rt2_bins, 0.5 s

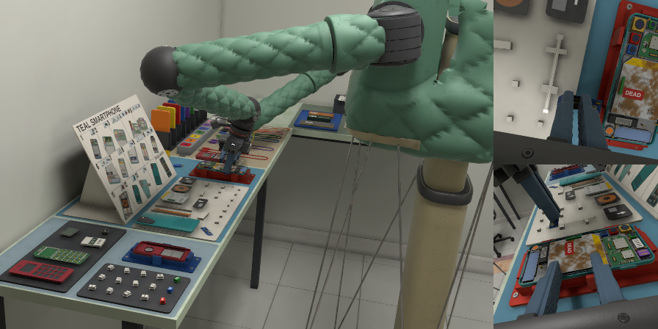R 567 -189 46, -1 94 -33, 100 1 0, 35. L 536 -61 61, 25 -1 -97, -1 -100 0, 8. Base. Camera 93 1714 723, 20 -92 -33, -97 -23 7

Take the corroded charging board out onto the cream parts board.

0 128 128 128 128 128 128 174 159 205 118 127 124 129 243 128 128 128
